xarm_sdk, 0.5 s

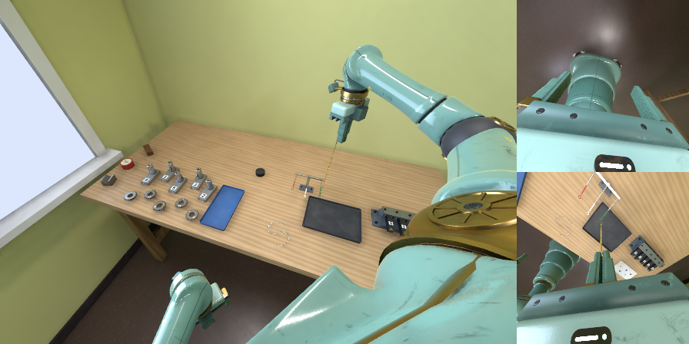R 373 -578 382, -6 0 -100, 0 -100 0, 3. L 285 -11 45, 0 0 -100, 0 -100 0, 110. Head -36 43. Camera 90 -49 736, 59 -43 -68, -58 -81 0
right.set_servo_cartesian([373.3, -578.4, 381.6, -180.0, 3.3, -0.1])
right.set_gripper_position(19)
left.set_servo_cartesian([285.0, -10.5, 44.7, -180.0, 0.0, 0.0])
left.set_gripper_position(850)
head.move(-35.6, 43.0)

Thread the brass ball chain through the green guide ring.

right.set_servo_cartesian([373.3, -578.8, 370.3, -180.0, 3.3, -0.1])
right.set_gripper_position(42)
left.set_servo_cartesian([285.0, -10.5, 44.8, -180.0, 0.0, 0.0])
